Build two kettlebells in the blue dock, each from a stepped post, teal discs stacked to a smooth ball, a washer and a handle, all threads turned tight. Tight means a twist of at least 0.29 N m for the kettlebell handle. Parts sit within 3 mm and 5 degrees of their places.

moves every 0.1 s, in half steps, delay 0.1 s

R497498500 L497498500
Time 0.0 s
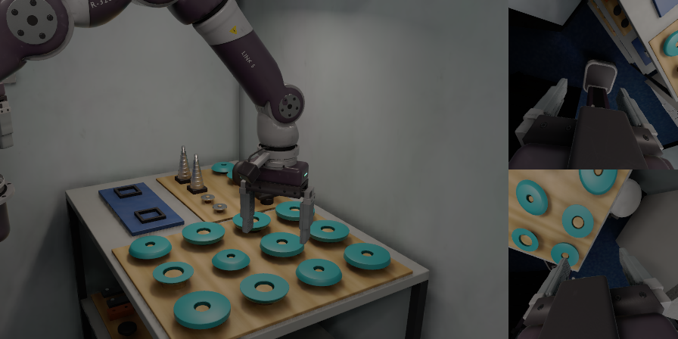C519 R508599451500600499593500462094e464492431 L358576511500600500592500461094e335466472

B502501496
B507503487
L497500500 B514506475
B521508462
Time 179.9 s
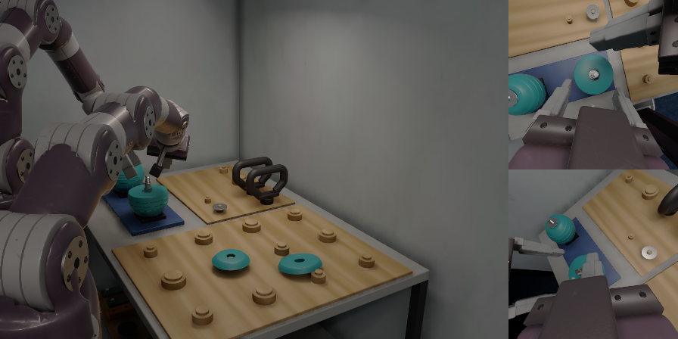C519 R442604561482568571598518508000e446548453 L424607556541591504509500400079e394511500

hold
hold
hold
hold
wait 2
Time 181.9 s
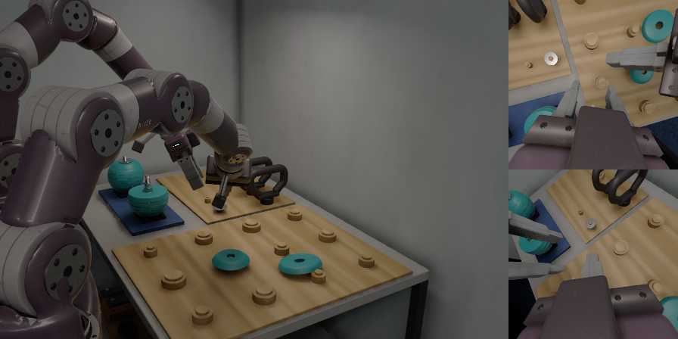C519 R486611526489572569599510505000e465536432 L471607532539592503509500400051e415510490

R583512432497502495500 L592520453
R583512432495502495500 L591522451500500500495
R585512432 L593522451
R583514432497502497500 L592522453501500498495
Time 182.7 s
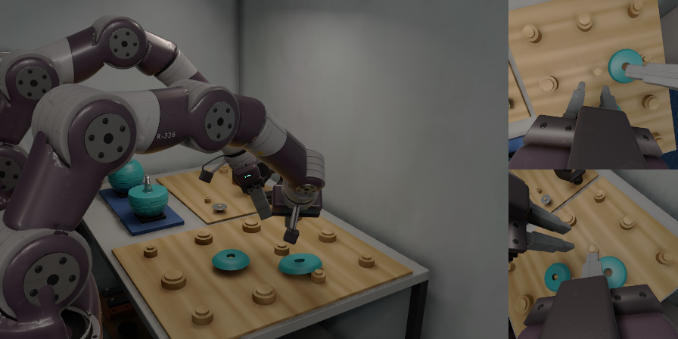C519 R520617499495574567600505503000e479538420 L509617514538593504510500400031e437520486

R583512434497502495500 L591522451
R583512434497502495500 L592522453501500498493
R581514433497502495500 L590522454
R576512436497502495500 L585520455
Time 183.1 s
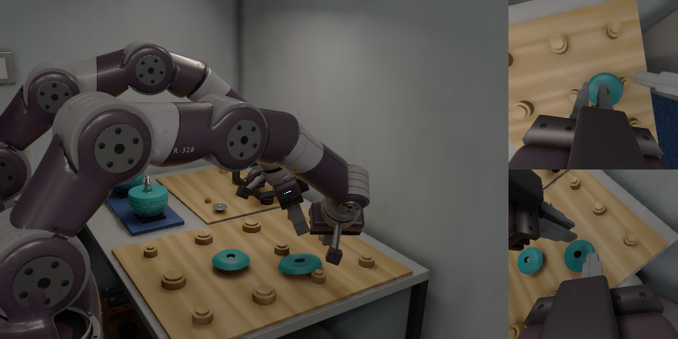C519 R538620485497575566600502502000e489542414 L529622504537593504510500400018e450531482

R562508449 L570516464
R544506462499502498500 L550510477500500500500
R522502481499502498500 L524504488
R504498495
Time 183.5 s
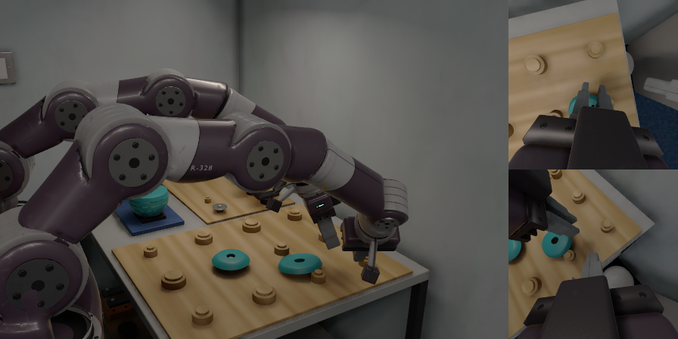C519 R550622475499576565600500501000e496547409 L542626497536593504510500401018e459543478

hold
hold
hold
hold
hold
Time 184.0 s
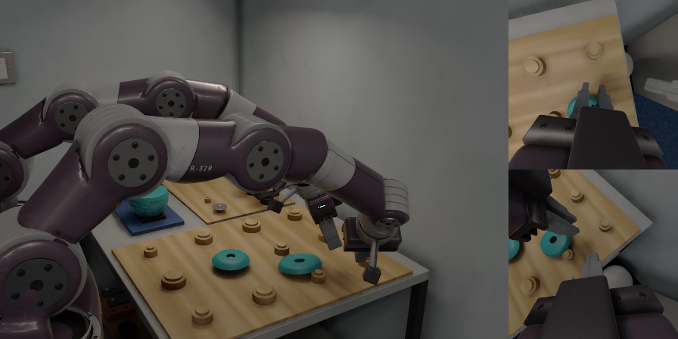C519 R551622475500577564600500501000e496547408 L543626496537593504510500400018e460544478

hold
R495498503 L497498503
hold
hold
hold
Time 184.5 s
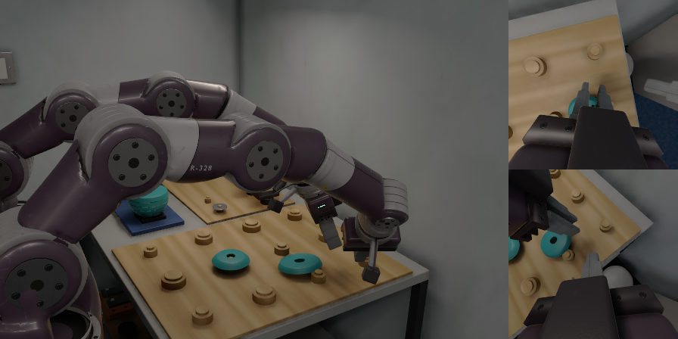C519 R550622475500577564600500501000e496547408 L543626497537593504510500400018e460544478

L496514499
L496532499
L496544499
L496546499
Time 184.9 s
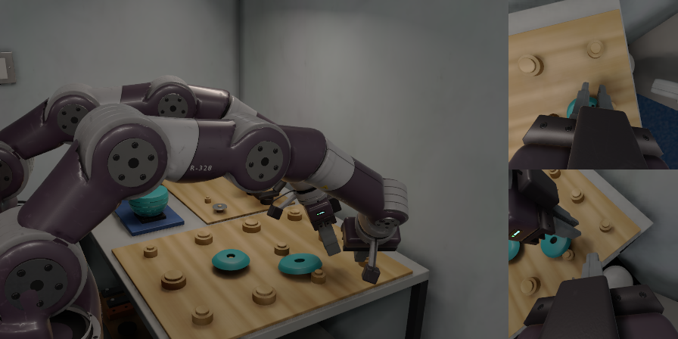C519 R550622475500577564600500501000e496547408 L542631497537593504510500400018e460546478

L496538499
L498524499
L496512499
hold
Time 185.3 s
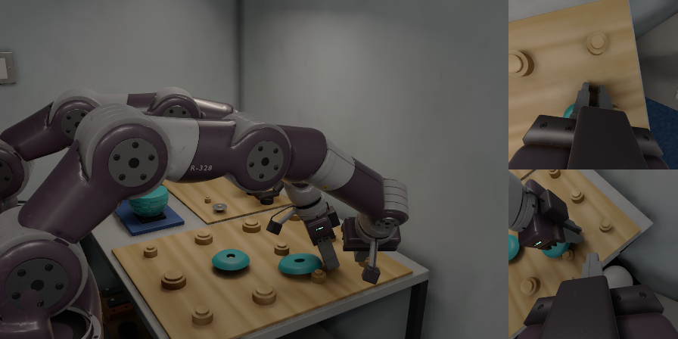C519 R550622475500577564600500501000e496547408 L542638497537593504510500400018e462551478

hold
hold
L498498499
L500502500
L500504500
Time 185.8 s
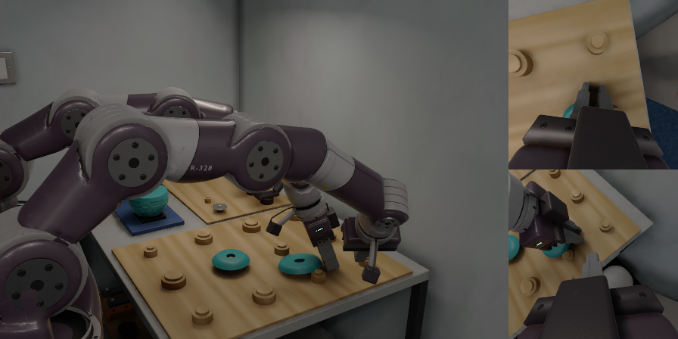C519 R550622475500576564600500501000e496547408 L542639497537593504510500400018e462552478

L498504499
L498498499
hold
hold
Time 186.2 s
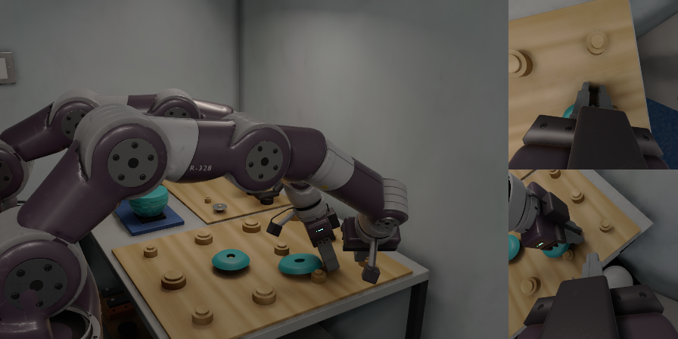C519 R550622475500577564600500501000e496547409 L542639497537593504510500400018e462552478

hold
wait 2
L490496499499502498500
L484494500
L476494497
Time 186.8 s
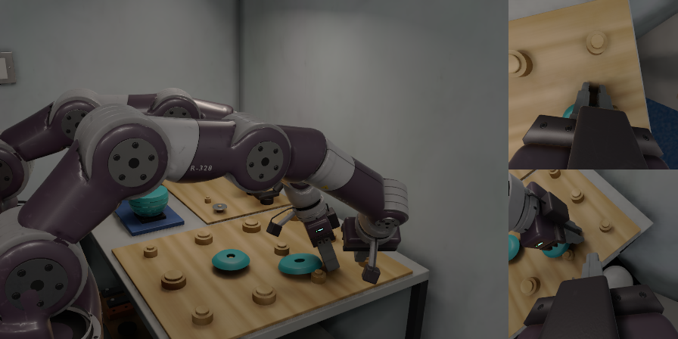C519 R550622475500576564600500501000e496547408 L541639497538593503509500400018e461550479

L471496498
L469498498
L469498498
L468498497
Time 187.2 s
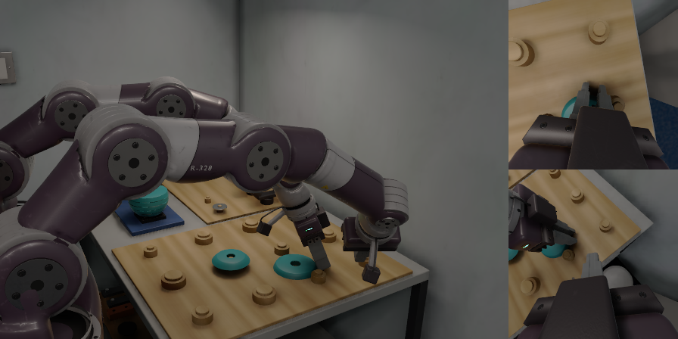C519 R550622475500576564600500501000e496547408 L536638496539592503509500400018e458545479

L466500497
L470502496
L476500497
L490492499
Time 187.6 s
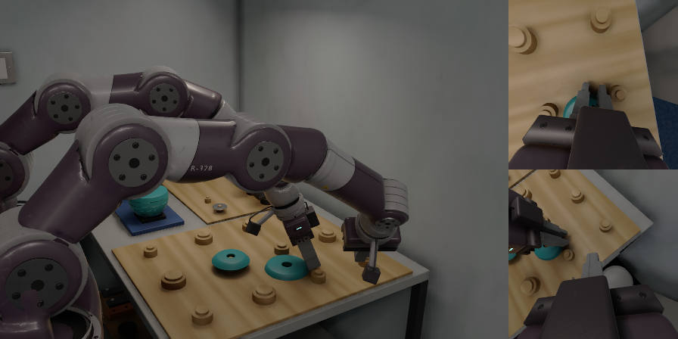C519 R550622475500576564600500501000e496547408 L531638496539592503509500400018e456541478

L502478501
L508454500
L504442499
L501446498
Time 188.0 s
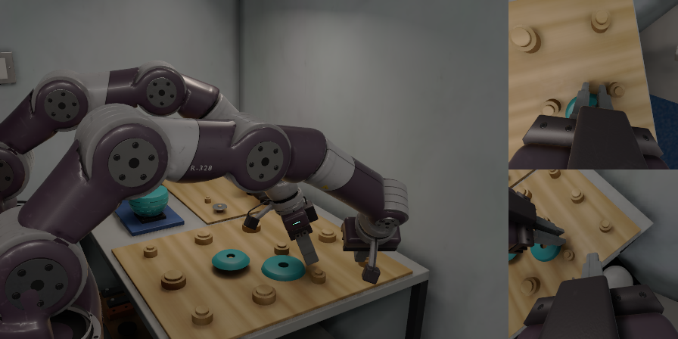C519 R550622475500577564600500501000e496547408 L531631496538592503509499400018e454536478

L498462499
L500480500
L500492500
hold
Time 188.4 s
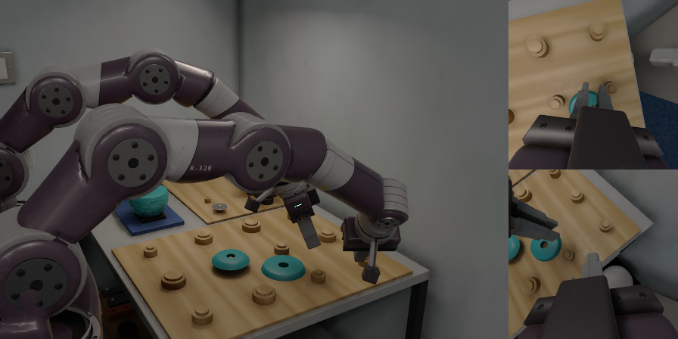C519 R550622475500576564600500501000e496547409 L531625496538593503509499400018e453534478

hold
R483502516500496500500 L479502500500502506507
R468508535500490500500 L457506498500506515540
R451514555500484500500 L434510498501510525500
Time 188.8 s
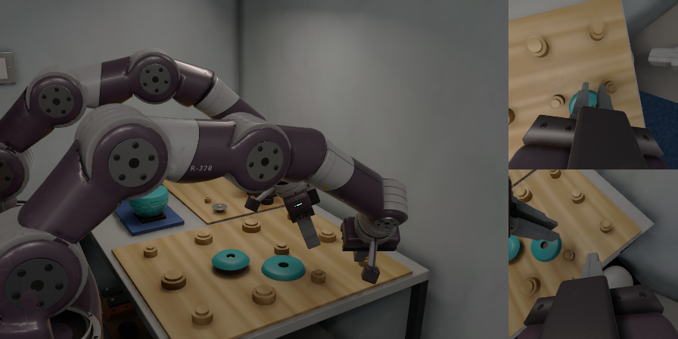C519 R549623477499576564600500502000e496547409 L530625496536593503508500400022e453533478

R439518570500480500500 L418514498501512534526
R435518577500480500500 L410514496500514537500
R436516573500480500500 L412514496499514535500
R446514558500484500500 L426512496500510529500
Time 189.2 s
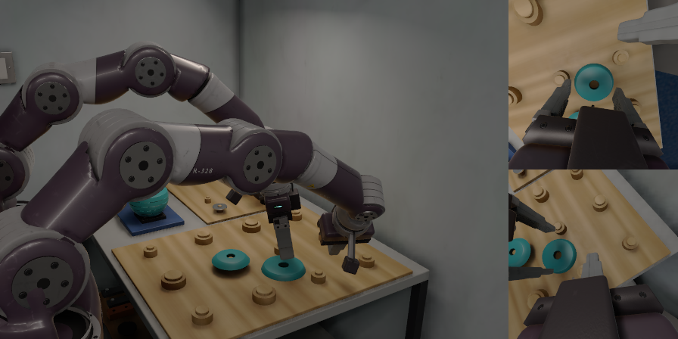C519 R538626491490577563599500515000e493551418 L514628495515599501500501400079e451530478

R462510541502488499500 L447508498500506523500
R480504521 L471502498500504515500
R492500506500498500500
R498498499
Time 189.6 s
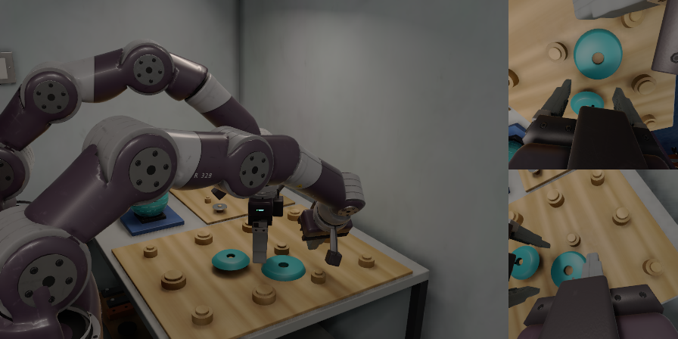C519 R530629501484577562597500524000e491555423 L503630495499600500494500400079e451530478

hold
L496498499
hold
hold
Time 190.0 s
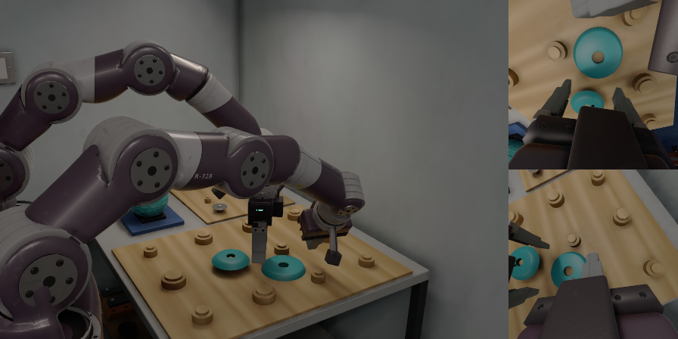C519 R529629501484577562597500524000e491555424 L502630495498600501494500400079e451530478

hold
hold
hold
R499498498
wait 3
R497514497 L502516499
R495528495 L506534500
R495536495 L506540500
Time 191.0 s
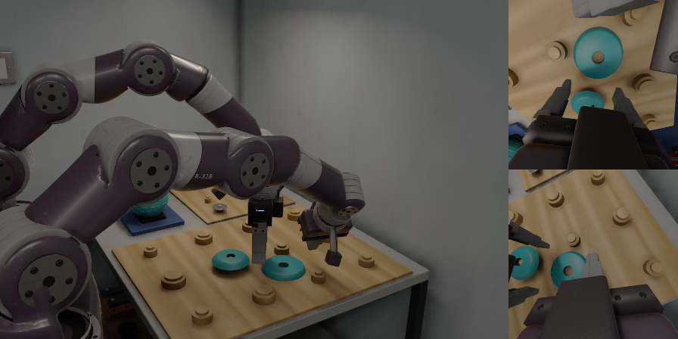C519 R529630500484577562597500524000e492556424 L503631495498600501494500400079e451531478

R495534495 L504536499
R495528496 L502528499
R496518499 L499520498
R498508499 L499510498
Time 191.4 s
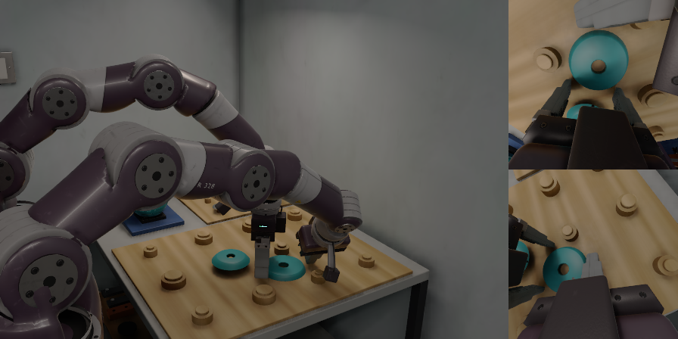C519 R529638500484577562597500525000e492561424 L504639495498600500494500400079e455537479

hold
hold
R499504498
R497508497 L498504499
R491510495500500500500 L506506500
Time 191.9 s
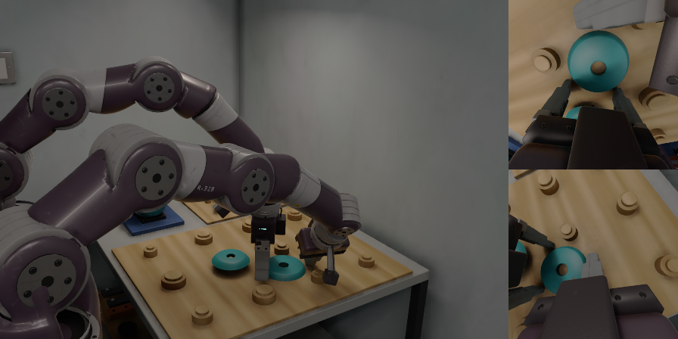C519 R529639500484577562597500525000e492562424 L504640495499600500494500400079e455538479

R485512494 L514506502
R483512495 L518508501
R483512495 L516508500
R483514495 L516508502
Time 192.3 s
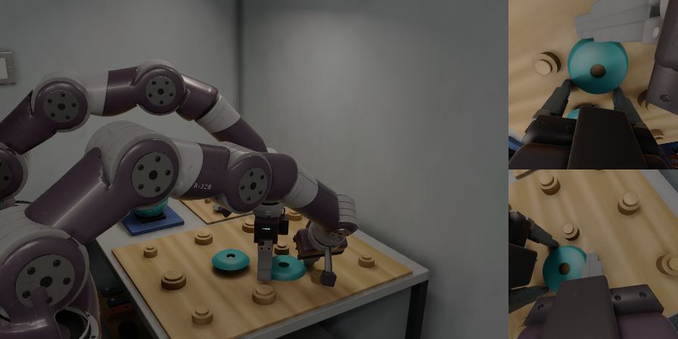C519 R528639499486576563597498524000e491561423 L506640495498600501494500400080e456539479

R485512496 L514508502
R485510496
R485508494
R485504494
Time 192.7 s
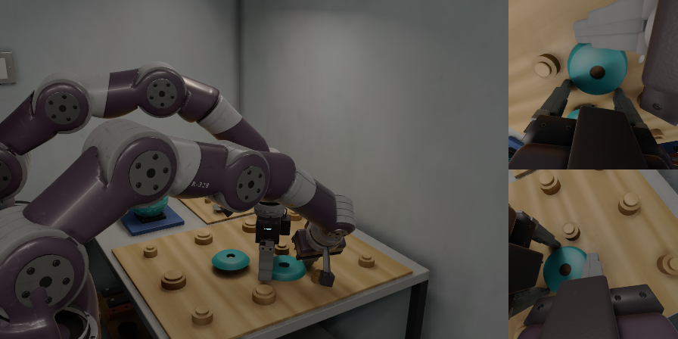C519 R527639499487576563597497524000e491560423 L506640495496600501493500400081e456540479

R487500494
R487496494
R487492494
R487492494 L512506503
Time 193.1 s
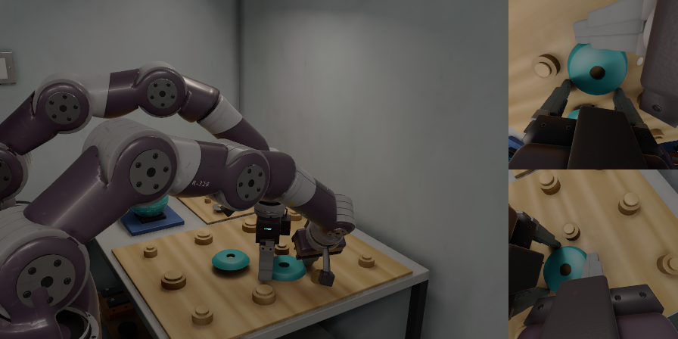C519 R527639499487576563597498524000e491560423 L506640495496600501492500400082e456540479

R487494494 L512502503
R487496494 L512498503
R487496494 L512494503
R487494494 L512490503
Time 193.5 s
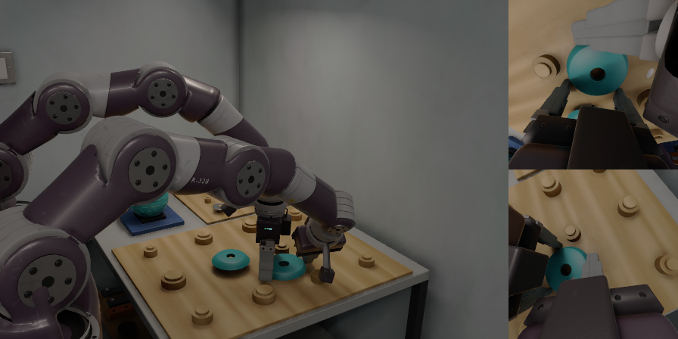C519 R527637499486576563597498524000e490559423 L506640495496600501492500400082e456540479

R487490494 L512484503
R485488494 L510478503
R485488494 L510472503
R485486494 L512466503
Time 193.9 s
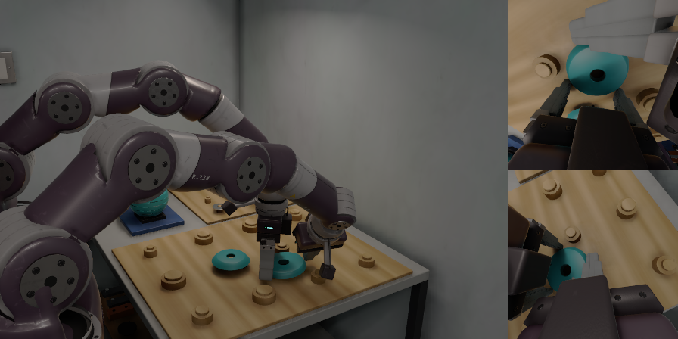C519 R527635499487576563597498523000e490556423 L506639495496600500492500400082e456538479

R485486494 L512464503
R485486494 L512466503
R487488494 L512470503
R487494494 L511476505
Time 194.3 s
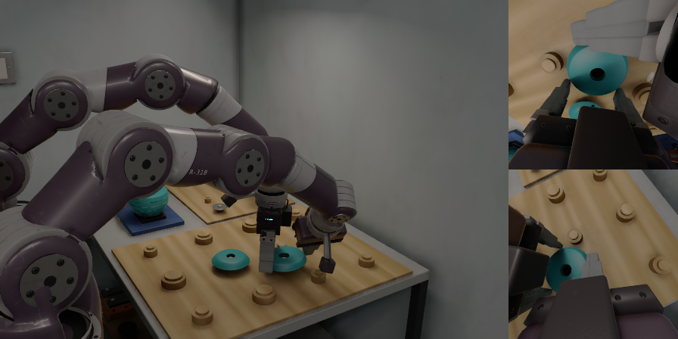C519 R527631499486576563597498524000e489554422 L506634495496600500493500400082e455535478

hold
hold
hold
hold
R484496489 L509484498
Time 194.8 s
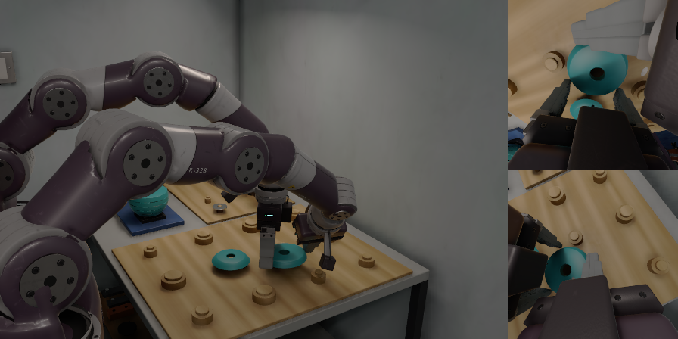C519 R527631499486576563597498524000e489553422 L506633495496600500492499400082e454535478

R480492482 L505480491
R476494468 L500482479
R472500459 L495486467
R470502452 L492488462
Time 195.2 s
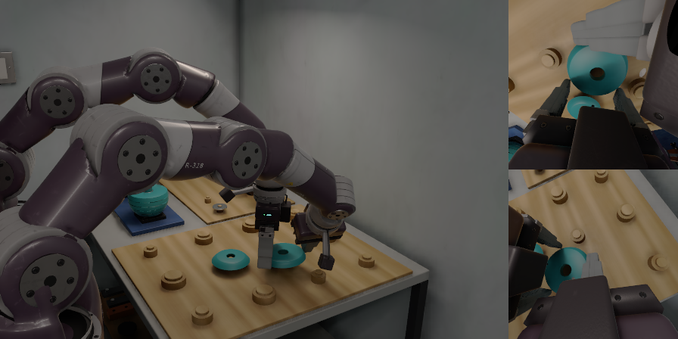C519 R526629497486576563597498524000e488550421 L505631492496600500492500400082e453533477

R468500450 L491490458
R466502449 L491490458
R468502450 L491490458
R468502450 L488490459
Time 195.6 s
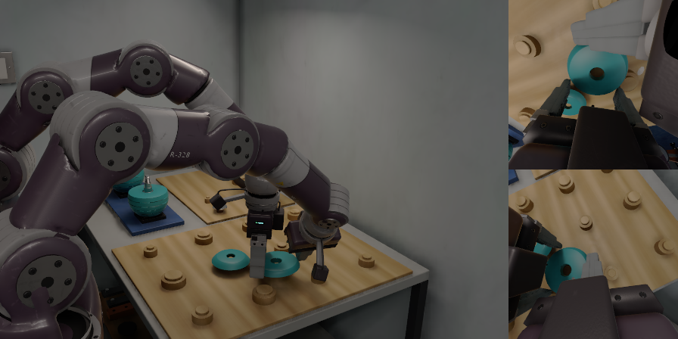C519 R522629487487576563597498524000e486545415 L501631483496600500492500400082e451529471

R469502448 L489490459
R473500449 L483494456
R480498461 L484498462
R489498480 L491498481
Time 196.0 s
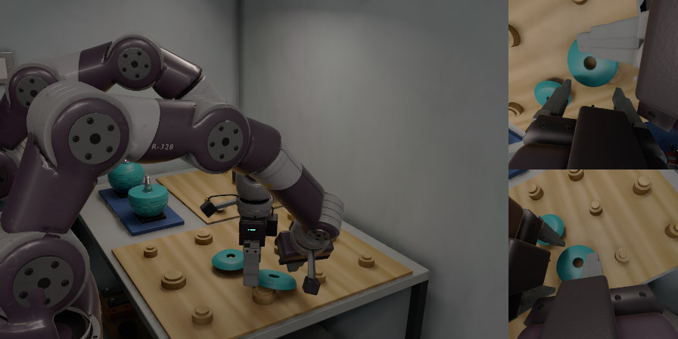C519 R516630476485576563597499524000e482540409 L498630472498600501493501400079e449525465

hold
hold
R498498499500500500500
hold
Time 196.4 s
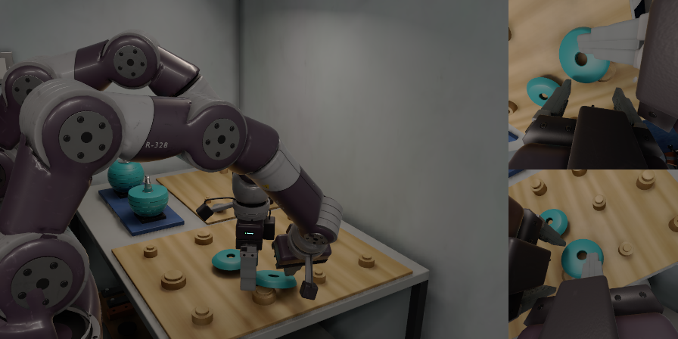C519 R515630474484577562597500525000e482540408 L497630471498600501494501400079e449525465

hold
hold
hold
hold
hold
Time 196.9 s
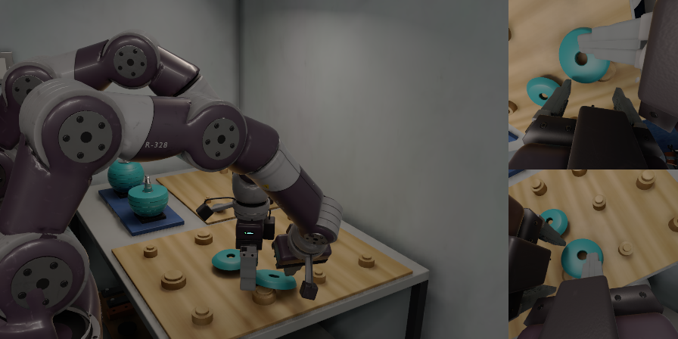C519 R515630474484577562597500524000e482540408 L497630471498600501494500400079e449525465

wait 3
R502494501498506501500 L499494502499496498509
R506490502493512504500 L499492502497494495504
R510486503490518507500 L499488504495490495500
R513484504487524511500 L498486506491486493500
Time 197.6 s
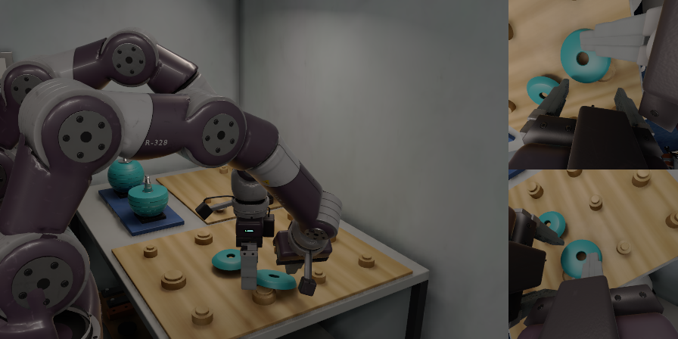C519 R516629474486578561598503518000e482539409 L498629471500600499497499400083e448524465

R516486502484528512500 L500484508490482491500
R514488502482528512500 L500486508492482492500
R514490502484528512500 L500488508492484492500
R516494502484528512500 L500490506490484491496
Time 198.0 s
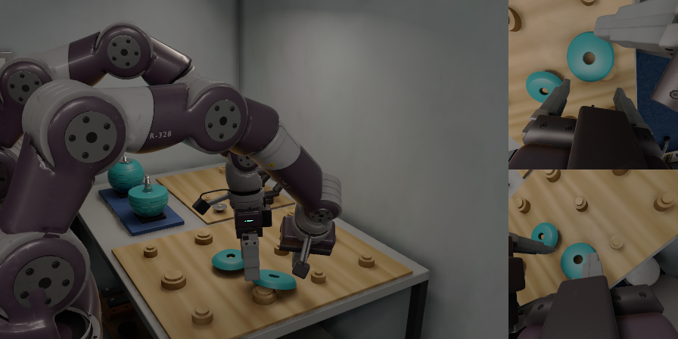C519 R521626475491585553599514494000e482534412 L498626473508599492511491401083e444521469

R516500502484526512500 L500492506490484491500
R514502502484526512500 L500494508492484492500
R514506502485528510500 L500494508492484492500
R512508501485528510500 L500496506492484492500
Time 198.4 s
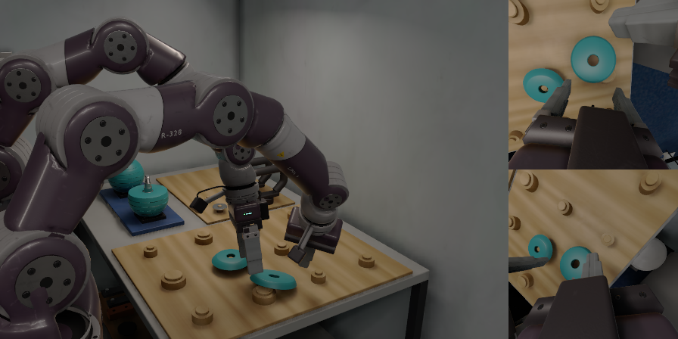C519 R524626476493589545595520475000e484534414 L498625475515598488520485403079e442520471

R510508501487522509500 L499498504493488494500
R506506500490514506500 L499498504495492495500
R502504499495508503500
L498498499500498500500
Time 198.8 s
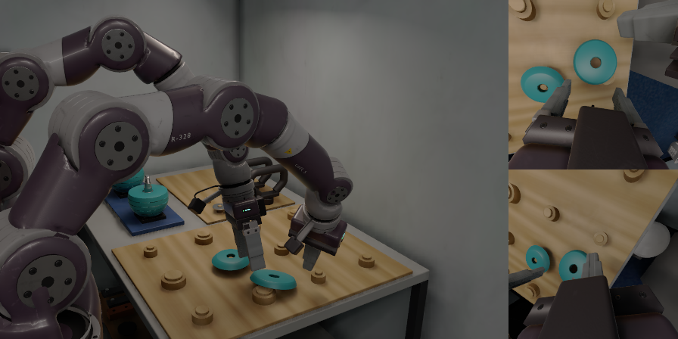C519 R526628476494592538589523460000e486536417 L499625476521597484527479406079e441519472

hold
L498500499500500500500
hold
L498498499
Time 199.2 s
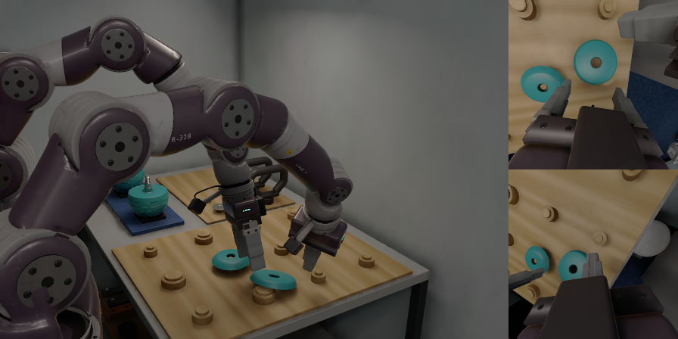C519 R526629476494592538588523459000e486536418 L499625476520597485528479406079e441519472

hold
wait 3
R493512496 L501516496
R490526491 L502532492
R489534489 L500538492
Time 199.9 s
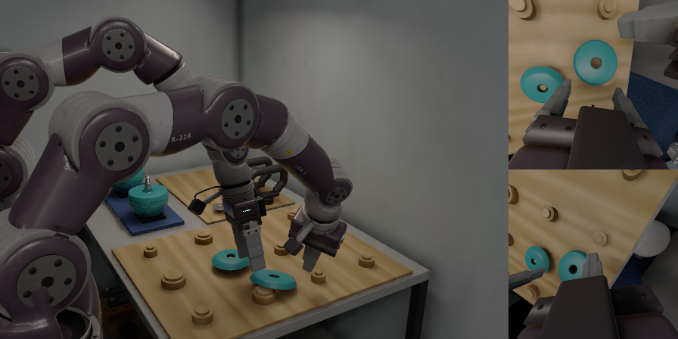C519 R525631475494592538589523459000e486537418 L499628475520597484528479406079e442521472

R491534487 L498538491
R493530490 L498530491
R494524492 L496524493
R490512497 L504512495
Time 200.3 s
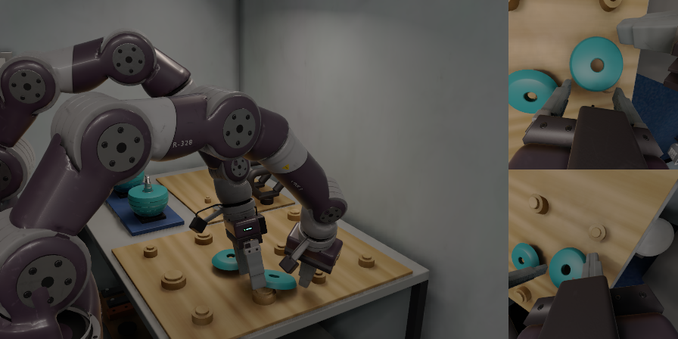C519 R524638473494592538589523460000e487540418 L499636473520597484528479406079e445526472

R487502501 L511504497
R484498504 L513500497
R484496504 L515498498
R486486504 L515488498
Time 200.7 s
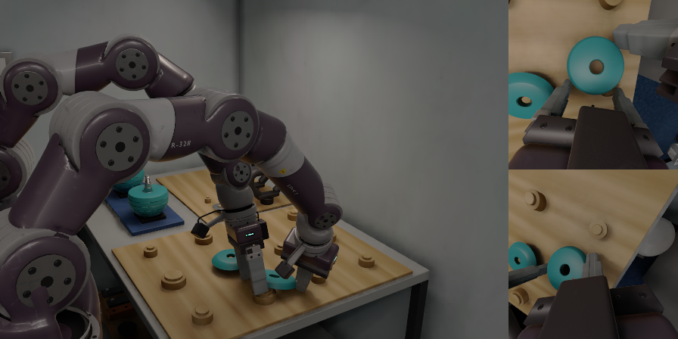C519 R522639473495592538589522459000e486540418 L500637473519597484529479406081e447527472

R488474505504500501500 L515476498504502495500
R490470507506504500500 L513470504507508491500
R489476509509508496500 L514472508510514488500
R488482513511510497500 L513478512510516486500
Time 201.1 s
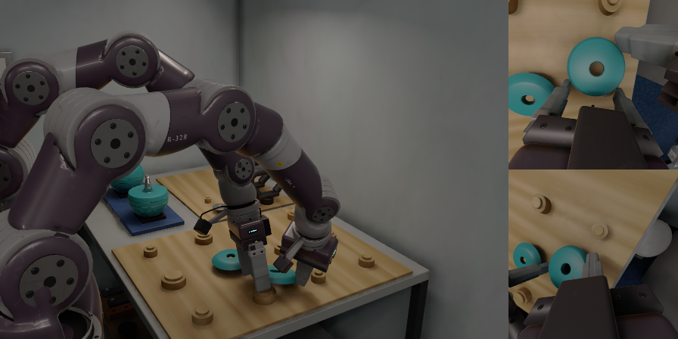C519 R523635474497592539588520458000e484536417 L501634474519597486528481406081e446525472

R490484514513510497500 L515482514510518486500
R490484514514510496500 L517484515512518487500
R490484514512512495500 L515484513512518487500
R490484514512512495500 L514482510512518487500
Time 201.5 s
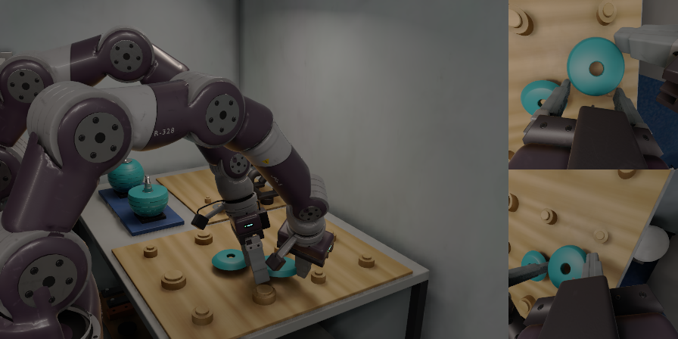C519 R523631476507588547586519453000e481534415 L502632478524597492519487403082e444523472

R490484514513510497500 L513482512512516487500
R490484514513510497500 L513484512510516486500
R490484514514510496500 L516484511510518486500
R490484514514508496500 L514482510511518489500
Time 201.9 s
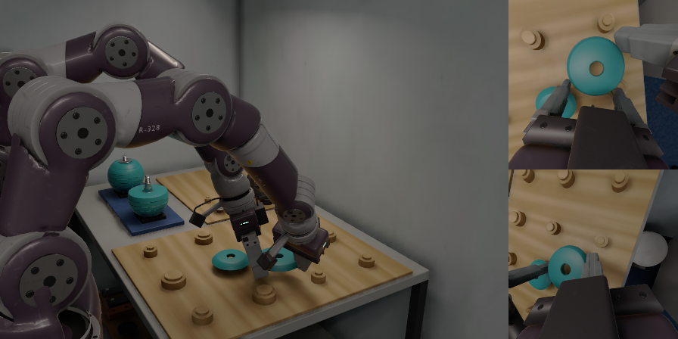C519 R524628477518583553582517445000e475533412 L503630482531595498509495400082e441522472

R487486515511506497500 L510484509509514490500
R478484521 L499480510
R466478532503498503500 L485474517502504494500
R444468551503492503500 L464464532501500496500
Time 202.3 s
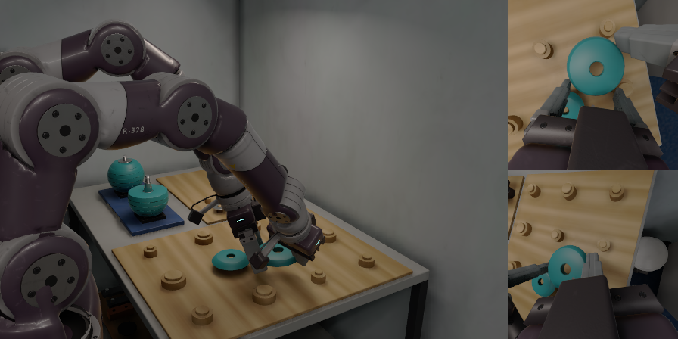C519 R523626480523580556580517442000e472533412 L502628486534594501504500400082e438519473

R428458565503490503500 L448456546501498496500
R417456574503488503500 L437452553501498496500
R411456579503488505500 L432452558501498498500
R411458581503488505500 L432456558501496498500
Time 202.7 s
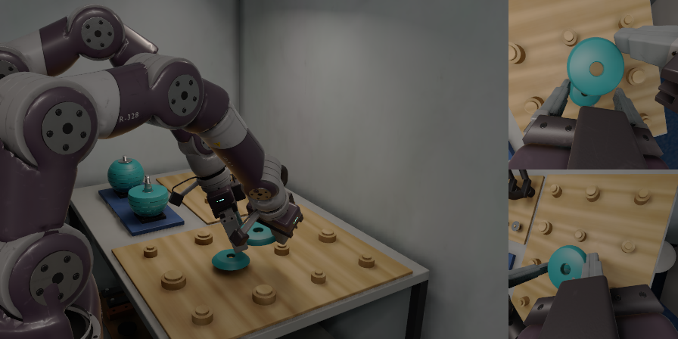C519 R512619490521579557583517446000e467528416 L490621495535594503509500400082e429514476

R411462581503488505500 L434460558501496498500
R411464581503488505500 L432464558501498498500
R409464580503488505500 L429464559501498498500
R408464582503486505500 L429468559501496498500
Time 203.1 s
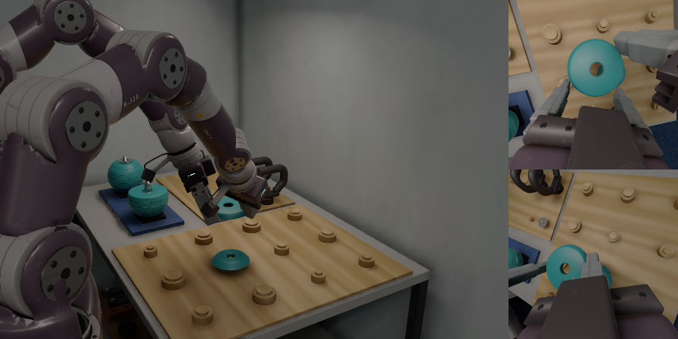C519 R493611508516580558586517453000e460520427 L472612511535593506517500401082e412508479

R408466582503486503500 L429470559500496500500
R408468582503488503500 L428474559500498500500
R408470582503490505500 L428476559501498498500
R406472584503488503500 L428480559501496498500
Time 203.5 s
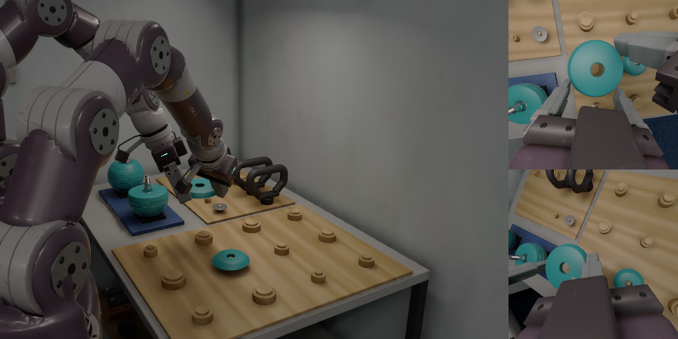C519 R479606522512580559590517459000e455519434 L457607524535593508523500403082e405506480

R406474584503488503500 L428482559500496500500
R405480581505488504500 L428486559500496500500
R405484581505488504500 L428492559500496500500
R408492578505488504500 L430500557500496500500
